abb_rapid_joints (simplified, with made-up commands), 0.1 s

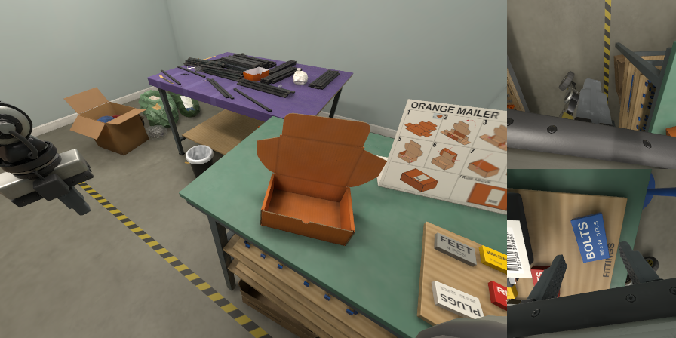R joints 71 147 -115 100 -79 53 -110, -56 -600 90, 0 0 -100, -84 55 0, 73. L joints 76 54 -73 99 -97 96 -111, 461 271 179, 1 -1 -100, 44 -90 1, 0. Torso joints 466. Base. Head -15 43. Camera 121 -21 525, 71 -19 -68, -26 -97 0
T_ROB_R: MoveAbsJ [71.4,146.6,-115.1,100.5,-78.6,53.1,-110.2], v10, fine, tool0;
T_ROB_R: g_MoveTo 72.9;
T_ROB_L: MoveAbsJ [75.9,54.1,-73.3,98.5,-97.4,95.7,-111.2], v10, fine, tool0;
T_ROB_L: g_MoveTo 0.0;
Set_torso [465.9];
Set_base [0.0,0.0,0.0];
Set_head [-15.1,42.6];

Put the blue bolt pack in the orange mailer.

T_ROB_R: MoveAbsJ [71.1,145.2,-117.2,99.9,-78.5,50.7,-109.9], v100, fine, tool0;
T_ROB_L: g_MoveTo 2.0;
